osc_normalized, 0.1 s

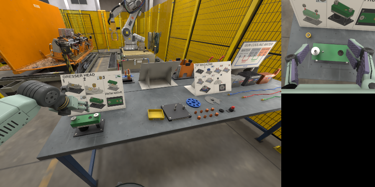R 691 213 165, 57 0 -82, 1 -100 0, 91. Base. Camera 241 -23 533, 79 -22 -57, -26 -96 0

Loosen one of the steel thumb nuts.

[-0.003, 0.005, -0.006, -0.005, 0.027, -0.147, 0.15, 0.000, 0.000, 0.000]
